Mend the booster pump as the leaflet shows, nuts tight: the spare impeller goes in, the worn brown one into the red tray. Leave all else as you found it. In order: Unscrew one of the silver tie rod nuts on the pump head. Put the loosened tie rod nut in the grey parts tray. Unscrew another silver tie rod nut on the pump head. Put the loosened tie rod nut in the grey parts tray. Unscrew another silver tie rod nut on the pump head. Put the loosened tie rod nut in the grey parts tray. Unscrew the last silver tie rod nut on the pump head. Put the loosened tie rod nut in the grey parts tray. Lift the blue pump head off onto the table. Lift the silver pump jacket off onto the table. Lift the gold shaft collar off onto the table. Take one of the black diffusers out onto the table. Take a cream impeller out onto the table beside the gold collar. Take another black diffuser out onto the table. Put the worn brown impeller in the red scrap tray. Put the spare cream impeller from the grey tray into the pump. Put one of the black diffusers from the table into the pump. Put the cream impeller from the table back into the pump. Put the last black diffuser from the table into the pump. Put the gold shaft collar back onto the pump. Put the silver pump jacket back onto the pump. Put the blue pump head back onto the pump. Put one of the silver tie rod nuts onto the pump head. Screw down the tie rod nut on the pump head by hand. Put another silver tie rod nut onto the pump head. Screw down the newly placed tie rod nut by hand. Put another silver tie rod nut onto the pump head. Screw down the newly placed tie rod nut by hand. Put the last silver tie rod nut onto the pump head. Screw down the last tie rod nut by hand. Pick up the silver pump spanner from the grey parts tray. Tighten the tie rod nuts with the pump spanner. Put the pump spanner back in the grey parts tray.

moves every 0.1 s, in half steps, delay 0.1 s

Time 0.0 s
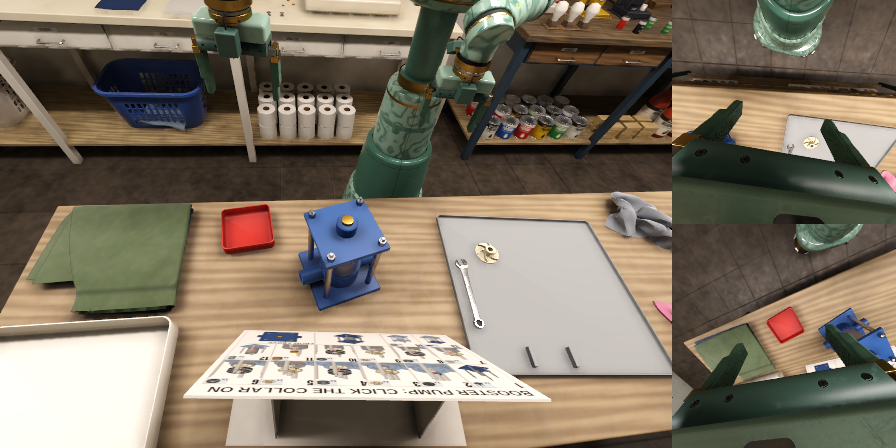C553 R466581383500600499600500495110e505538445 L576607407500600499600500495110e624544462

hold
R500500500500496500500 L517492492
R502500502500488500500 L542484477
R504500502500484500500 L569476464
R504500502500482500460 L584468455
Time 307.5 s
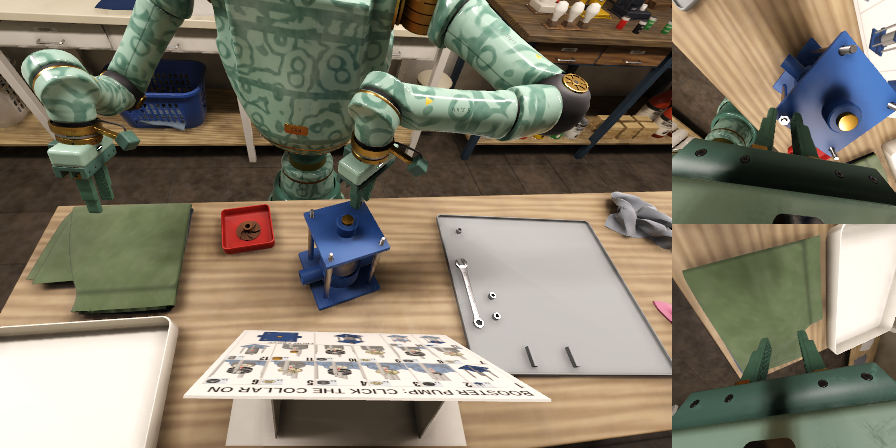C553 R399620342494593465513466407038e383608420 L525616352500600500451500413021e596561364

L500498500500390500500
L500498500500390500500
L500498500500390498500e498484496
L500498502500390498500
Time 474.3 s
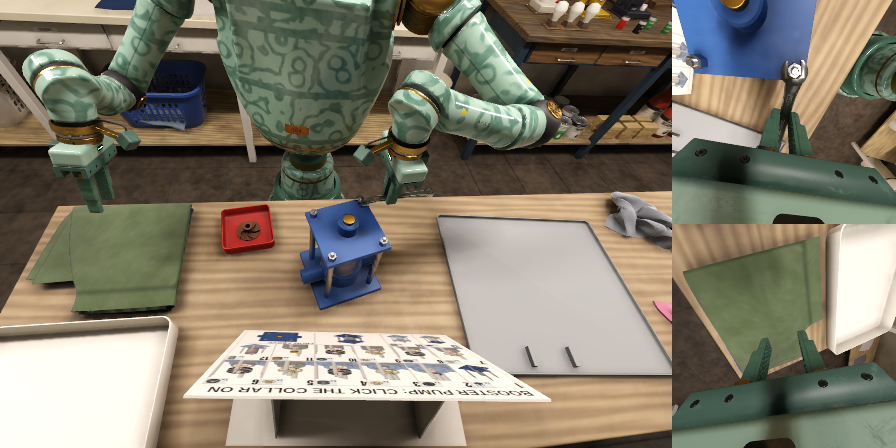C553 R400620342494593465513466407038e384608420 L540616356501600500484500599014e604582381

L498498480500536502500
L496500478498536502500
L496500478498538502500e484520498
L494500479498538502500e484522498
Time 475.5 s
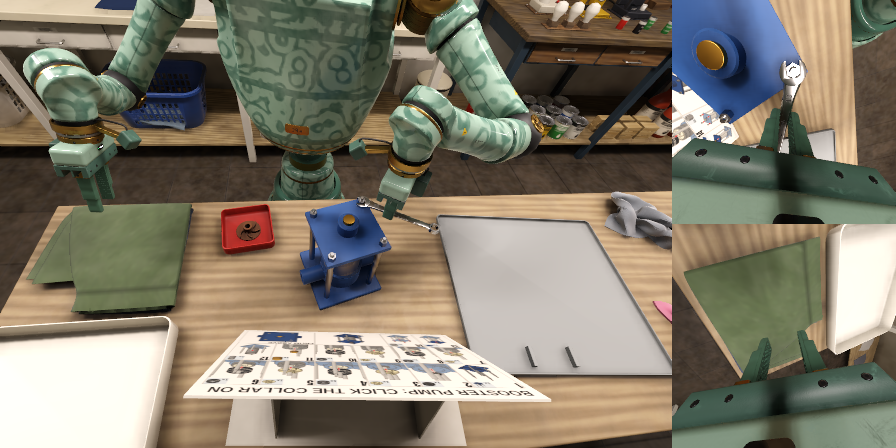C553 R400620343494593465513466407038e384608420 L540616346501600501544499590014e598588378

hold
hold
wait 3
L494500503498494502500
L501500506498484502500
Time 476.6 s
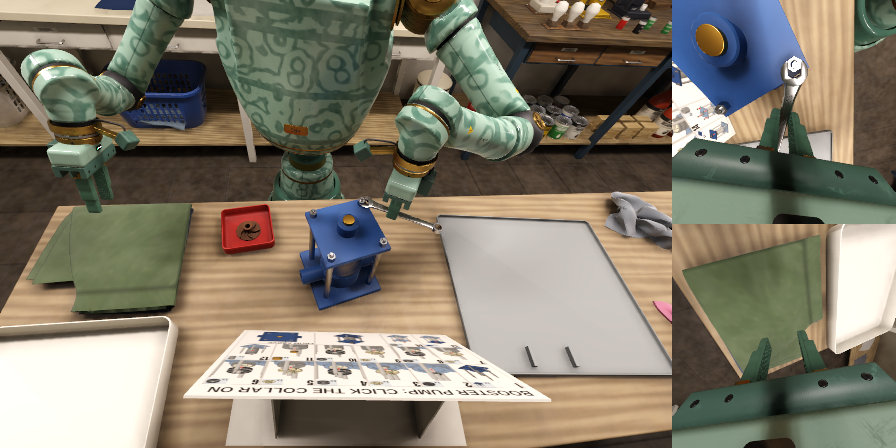C553 R399620342494593465513466407038e383608420 L543616347500600500537500593014e601588381

L511468495500488500500
L495444490500472498500
L478448480500446498500
L467468471500422500500
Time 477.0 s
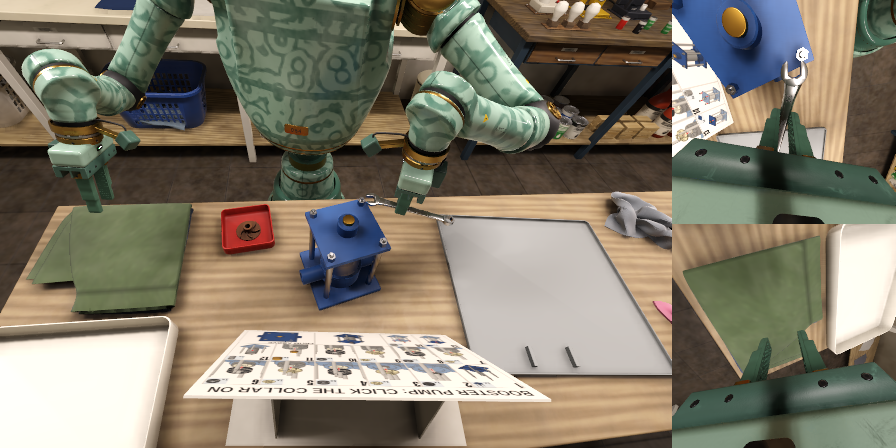C553 R399620342494593465513466407038e383608420 L543608345501600500516500599014e602578376

L462484468500412500500
L462492468498410500500
L462496468498408500500
L462498468498408500500
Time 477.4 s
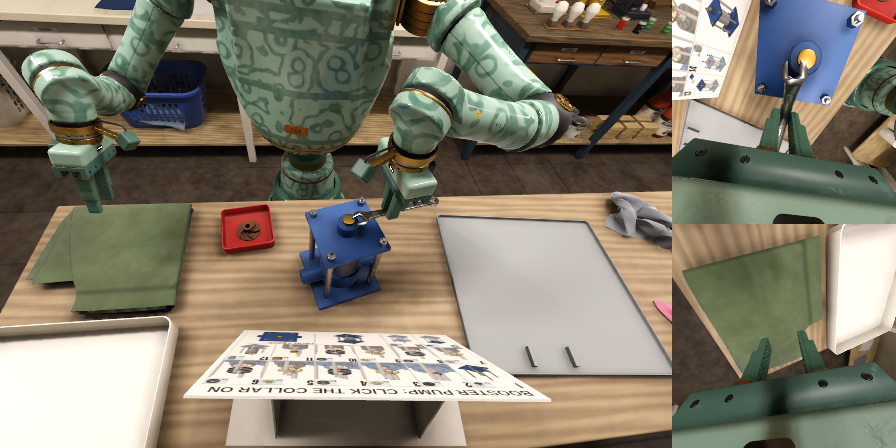C553 R400620342494593465513466407038e383608420 L535606338500600501452500588014e597571368

L462498468498408498500
L462498468498408498500
L462498468498408500500
L462498468498408500500
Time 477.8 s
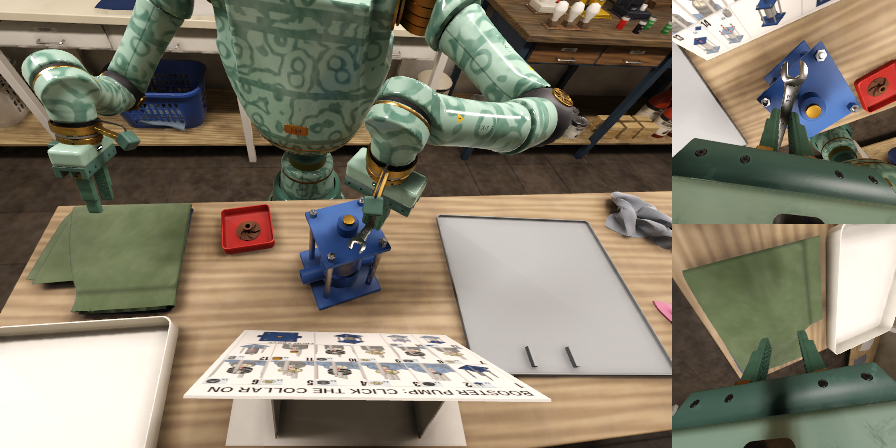C553 R399620342494593465513466407038e383608420 L527606331501600500408500538014e590566361

L462498468498408500500
L462498468498408500500
L462500470500410500500e461486478
L462500470500410500500e458494481
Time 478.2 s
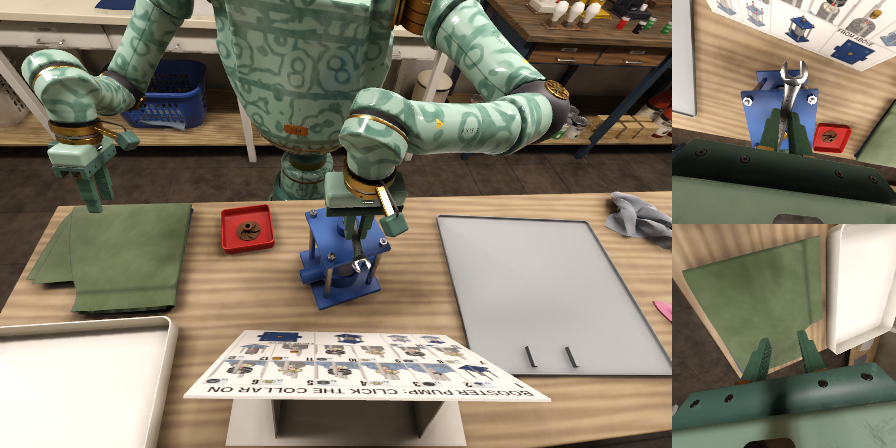C553 R399620342494593465513466407038e383608420 L519606324500600500404500472014e582561356

L462502468498408500500e460492482
L462504468498408498500e460484482
L462504468498408498500e458482482
L462504468498408500500
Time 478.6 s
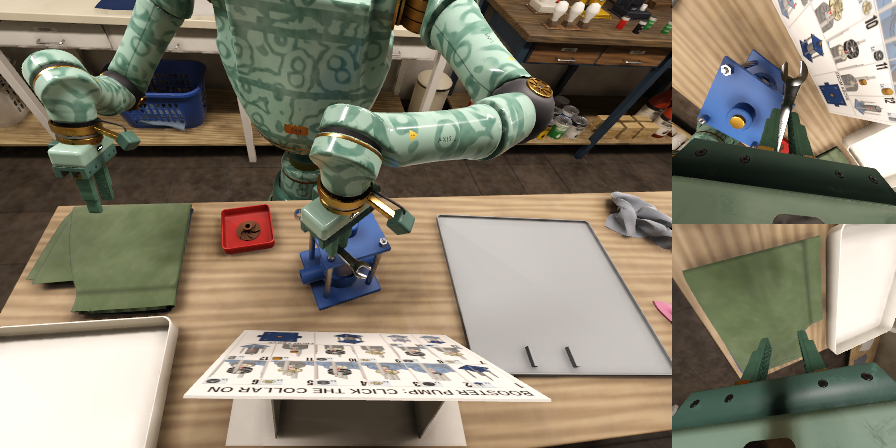C553 R399620342494593465513466407038e384608420 L511607317501600500442501418014e573558352

L462504468498408500500
L462504470500408500500
L462504470498408500500
L462506470498408500500
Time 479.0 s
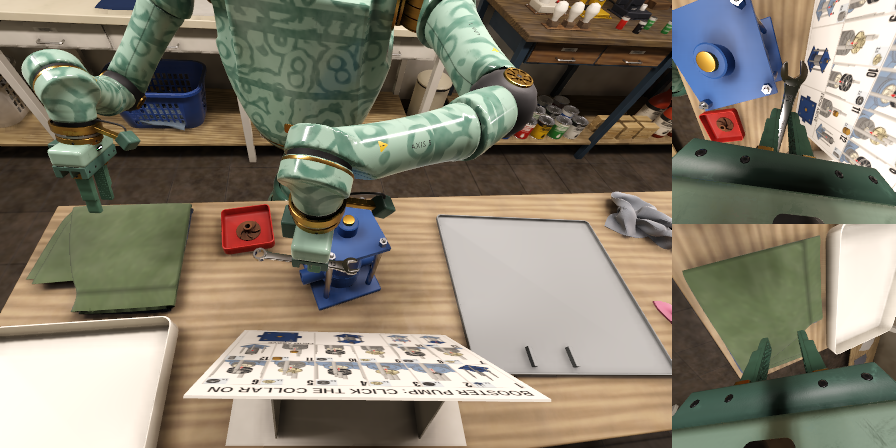C553 R399620342494593465513466407038e383608420 L502608310501600500506500400014e563555349

L464508468498410500500
L467516471500418500500
L478530482498448500500
L491542493498478500500
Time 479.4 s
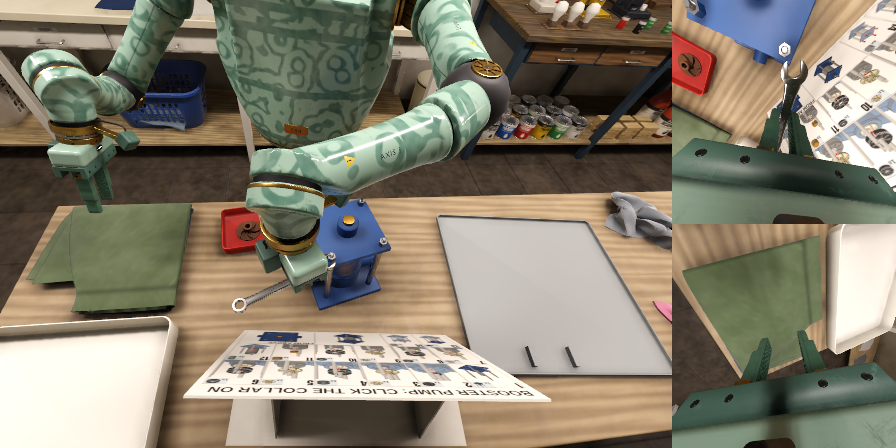C553 R399620342494593465513466407038e383608420 L496612304501600500558500419014e553554348

L500532500
L500512502500498502500
L500498502
L500498502500500500500
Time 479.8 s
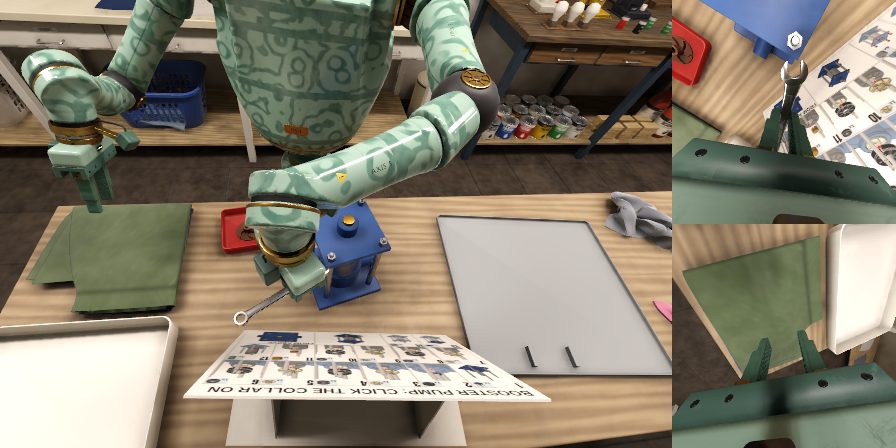C553 R399620342494593465513466407038e384608420 L496616304500600500561500420014e552556349

hold
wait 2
L497498506500508500500
L495498511500516500500
L493498511500518502500
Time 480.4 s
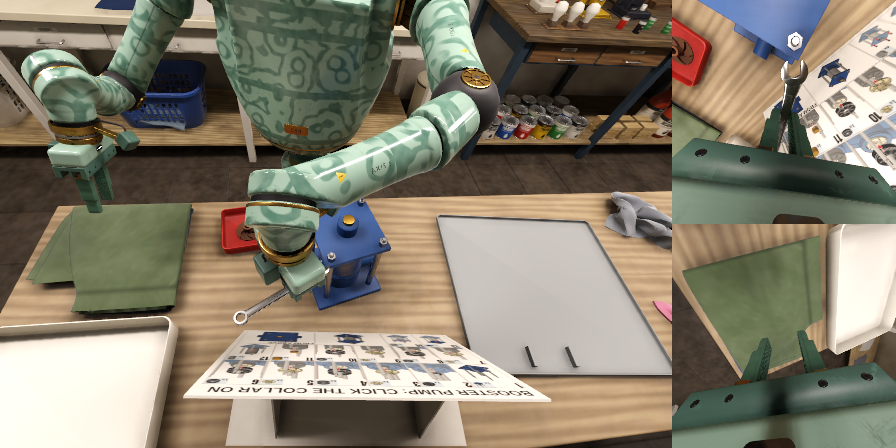C553 R399620342494593465513466407038e384608420 L495616305500600500556500417014e552556349

L495498511500516502500
L504498514
L510500515
L514500515
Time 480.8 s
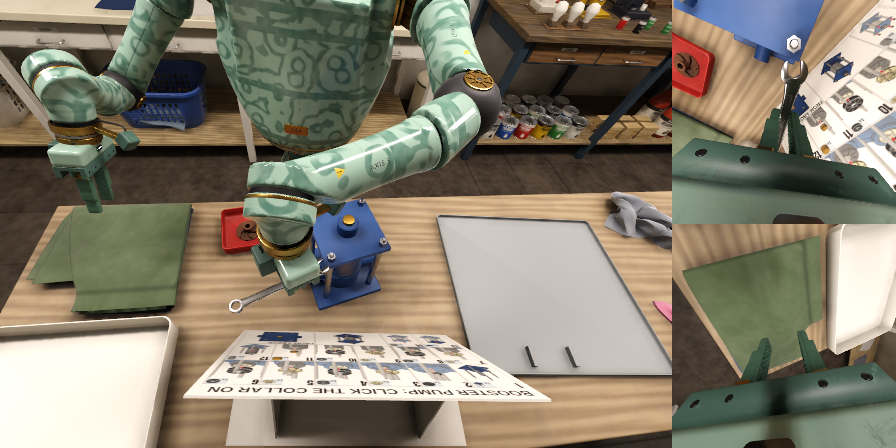C553 R399620342494593465513466407038e384608420 L495616307499600500550500413014e555557349

L516498514
L509498511
hold
hold
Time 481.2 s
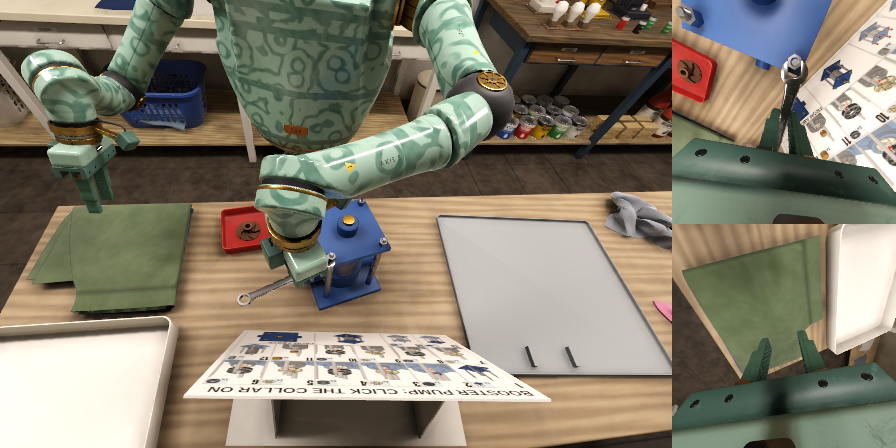C553 R399620342494593465513466407038e384608420 L497616309499600500550500413014e558557349

hold
hold
L506498503
L511498507
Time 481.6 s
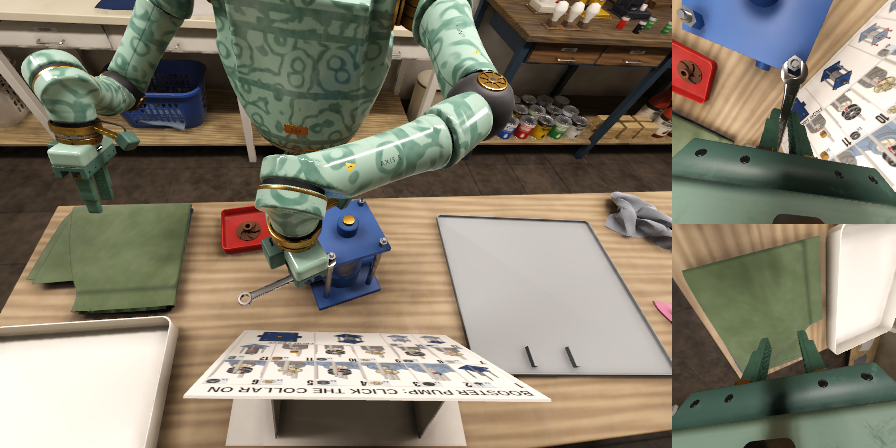C553 R399620342494593465513466407038e384608420 L497616309499600500550500413014e558557349

L507498511500508500500
L499498512500520498500
L496500515500528498500
L494500515500532500500
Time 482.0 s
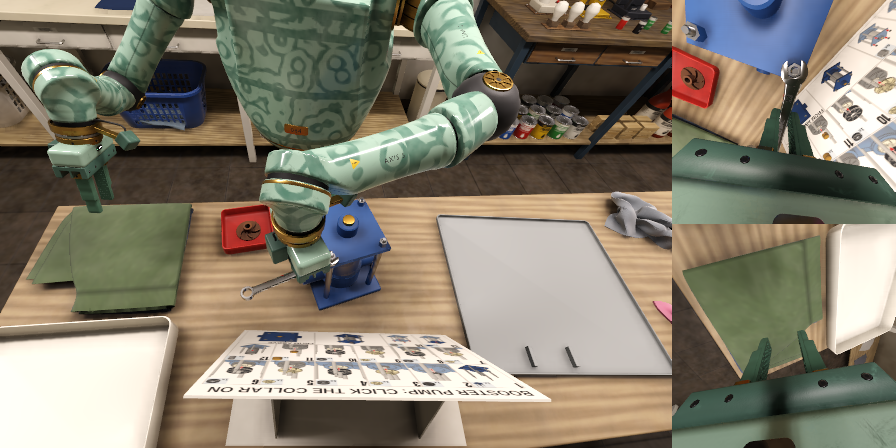C553 R399620342494593465513466407038e384608420 L498616312500600500543500410014e560557349

L494498519500536502500
L494498521500538502500
L496498523500538500500
L498498522502538500500
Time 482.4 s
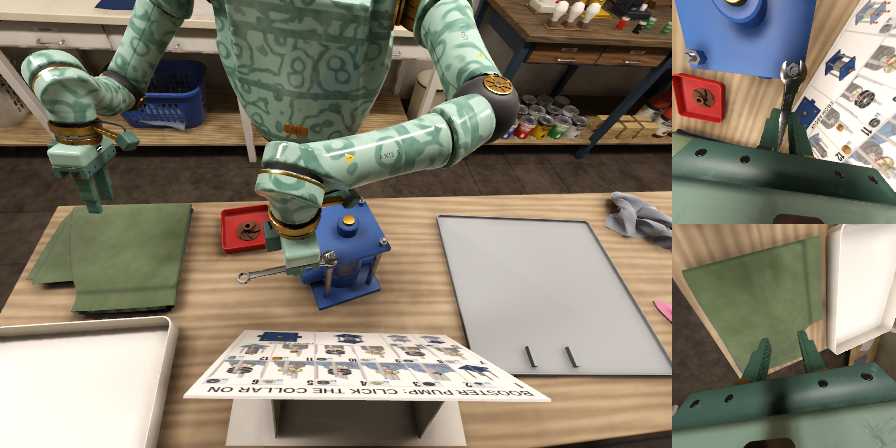C553 R399620342494593465513466407038e384608420 L497616315500600499521500402014e561558349

L498498522502538500500
L501498524502538500500
L503498524502538500500
L503498524502538500500
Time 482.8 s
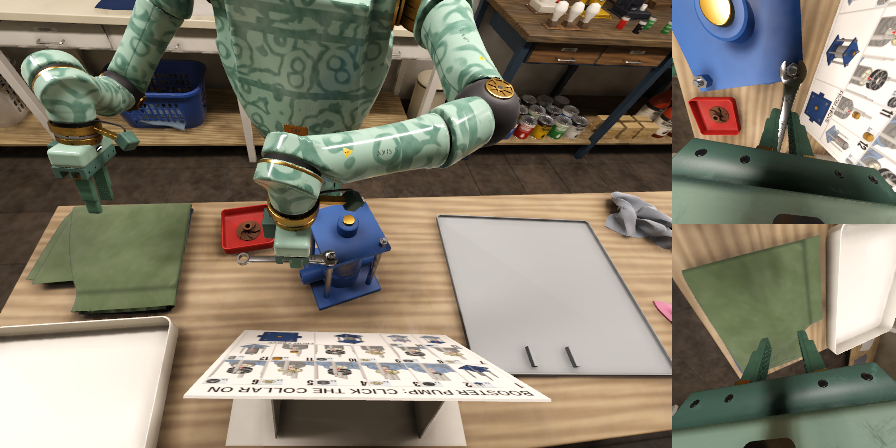C553 R399620342494593465513466407038e383608420 L496616318500600499497499400014e562559350

L505498524502534500500
L506498519502528500500
L506498513
hold
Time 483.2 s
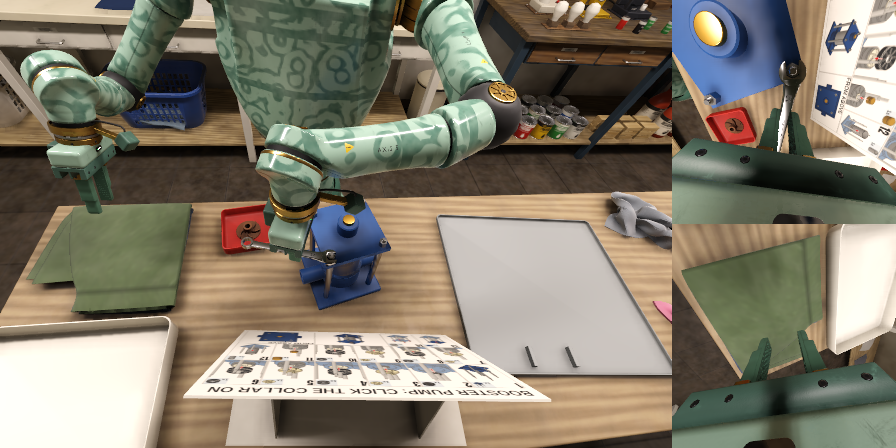C553 R399620342494593465513466407038e383608420 L496616321499600500478499402014e563560350

hold
hold
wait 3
L500498500500494498500
L495498494500486498500
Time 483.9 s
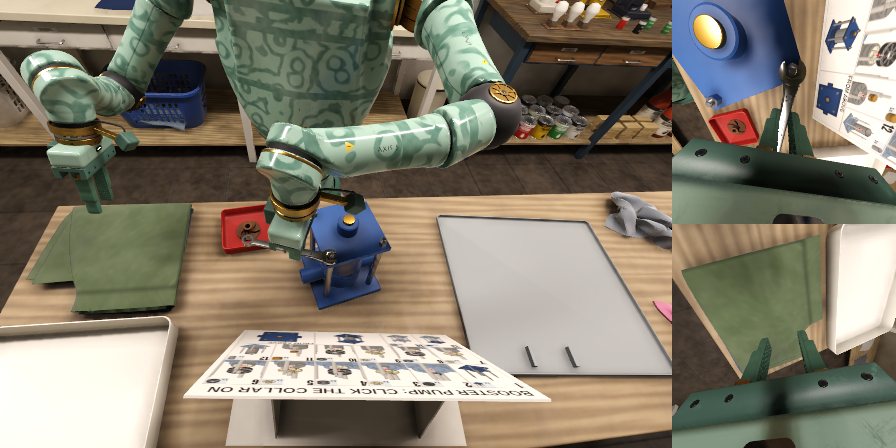C553 R399620342494593465513466407038e384608420 L496616321500600500480500402014e563560350

L487498493500488500500
L477498494500494500500
L473500495
L477494496500498500500
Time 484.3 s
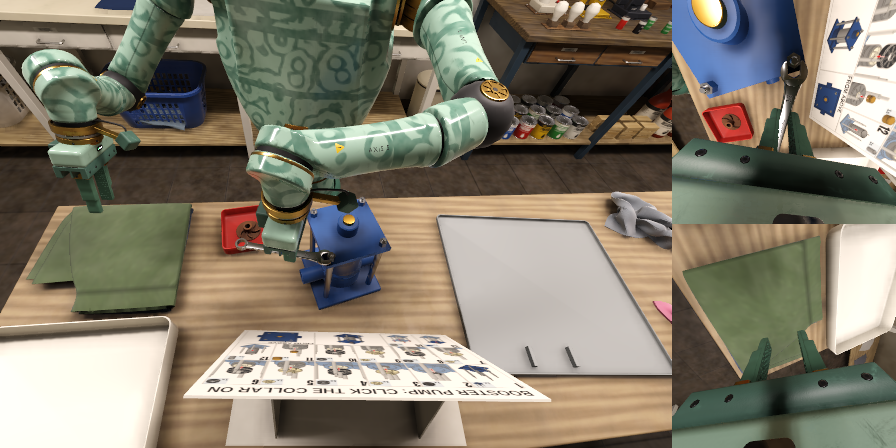C553 R399620342494593465513466407038e384608420 L492616320500600500485500401014e558560349

L500472502500494500500
L528452503500484500500
L567462507500468502500
L596484512500454500500
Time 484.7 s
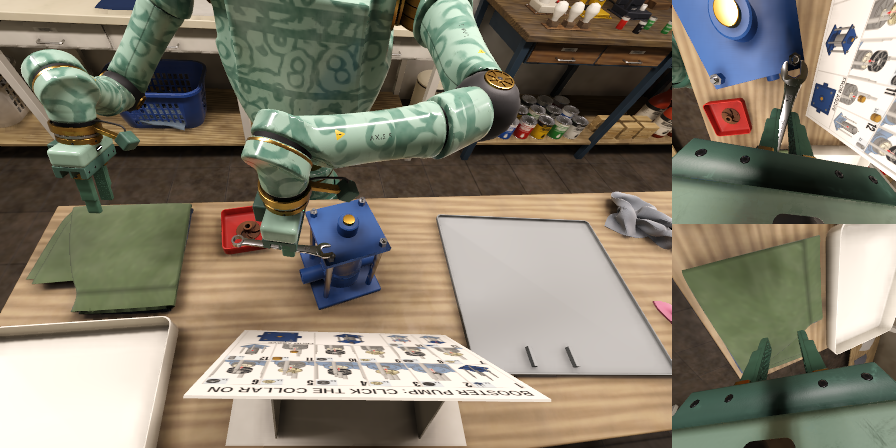C553 R399620342494593465513466407038e384608420 L497609320500600500497500400014e564555350

L612498514500448500500
L612500514502446500500
L612498514502446500500
L612500514502446500500
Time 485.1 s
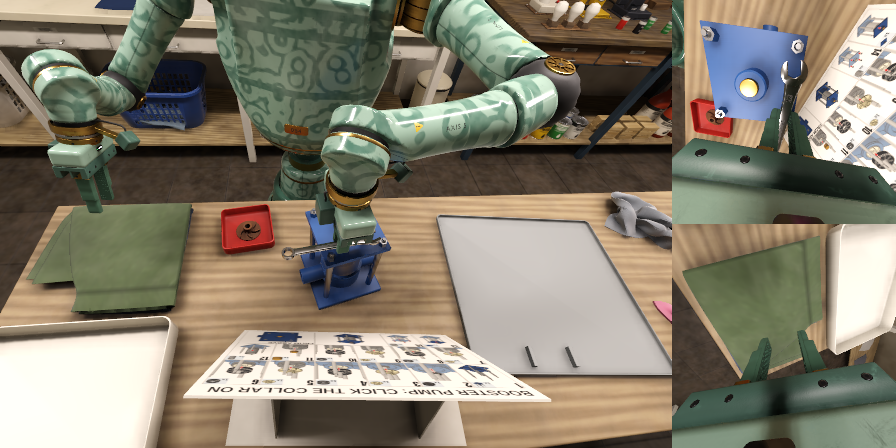C553 R399620342494593465513466407038e384609420 L521609323499600499535500406014e585552357

L612504514502446500500
L612510514502446498500
L608526514502448498500
L600544513500452500500
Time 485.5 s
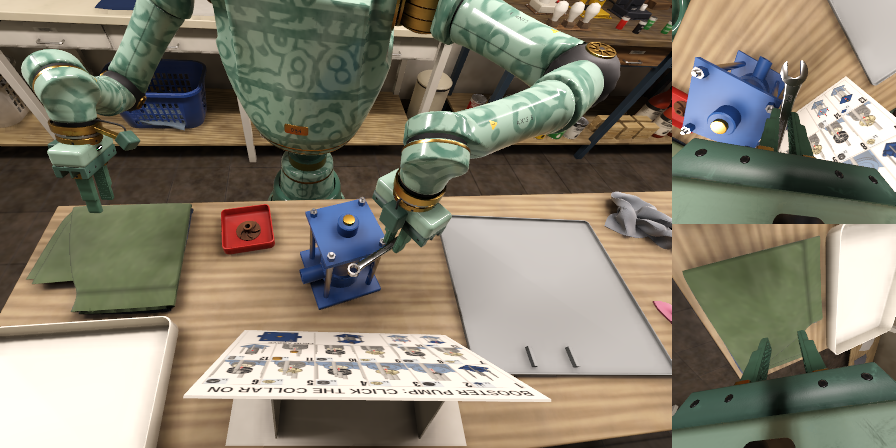C553 R400620342494593465513466407038e384609420 L544612325500600500568500427014e602551368

L594560512500454500500
L590568510500458498500
L586570511500460498500
L584570511500460500500
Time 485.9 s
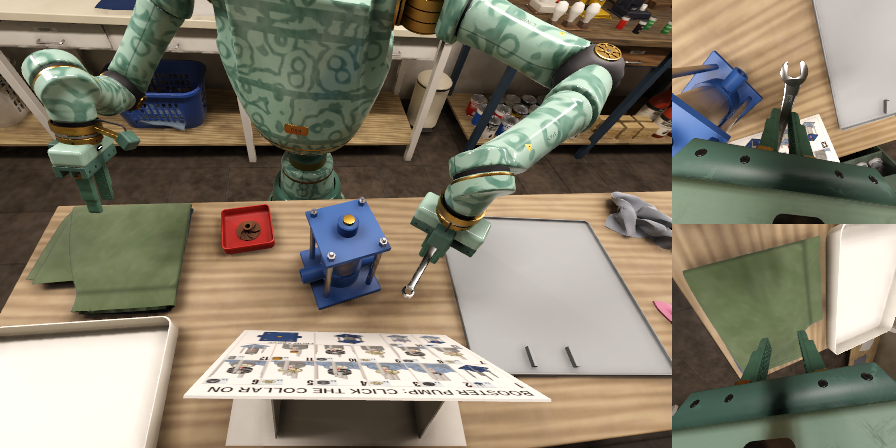C553 R400620342494593465513466407038e384609420 L563626327500600500588500452014e612556379

L586570511500460500500
L586572511500460500500
L584572511498460498500
L581570509498460498500
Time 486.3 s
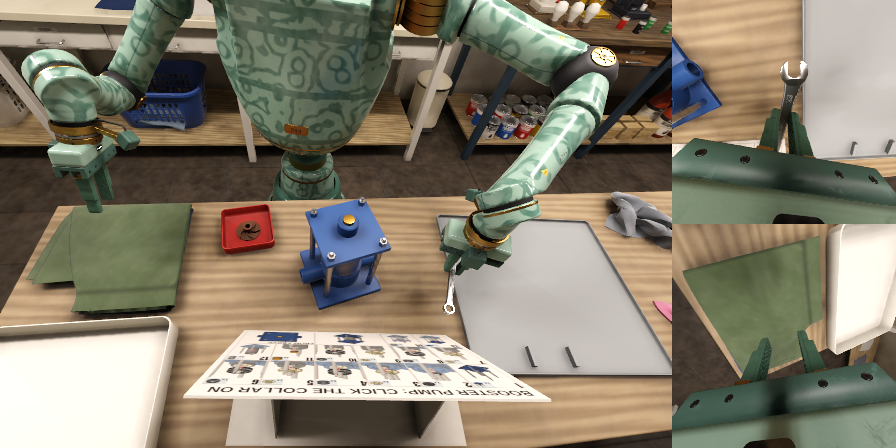C553 R400620342494593465513466407038e384608420 L581641329500600500598500480014e616560386

L578570510500462500500
L569570508500466500500
L543560505498480500500
L516546502
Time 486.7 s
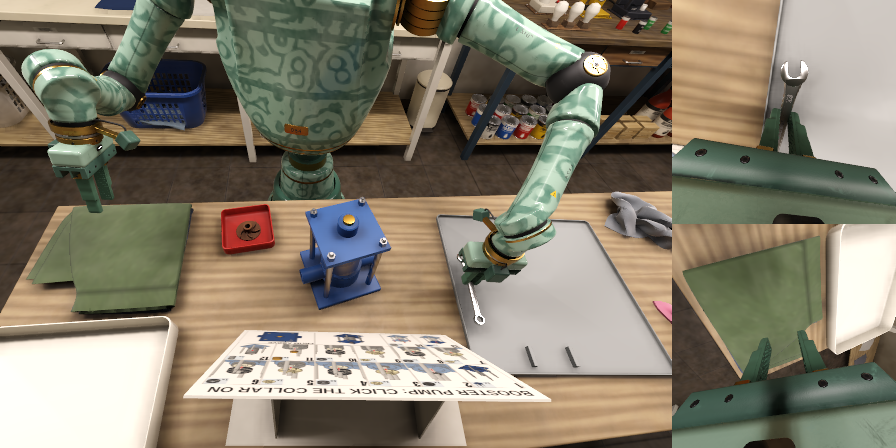C553 R400620342494593465513466407038e384608420 L595656331499600500600501503014e617564389

L500526502
L498508500500500498521
hold
hold
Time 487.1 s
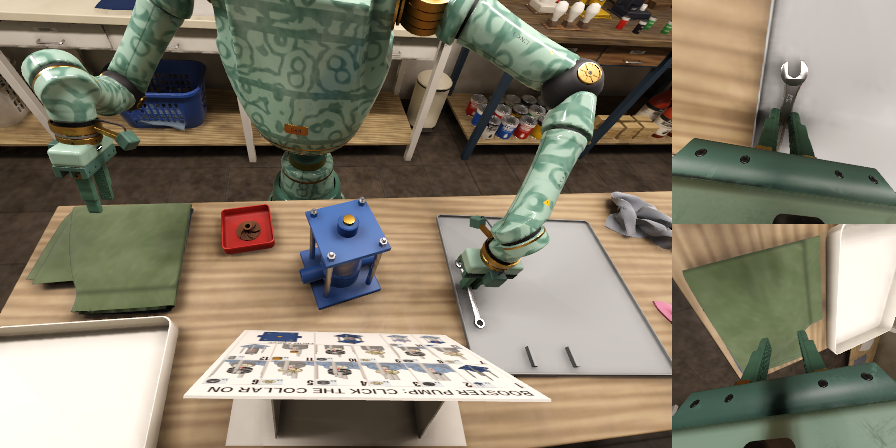C553 R399620342494593465513466407038e384608420 L595659331500600500600500503034e616566388

hold
hold
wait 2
L500470500
L500438500500500500526
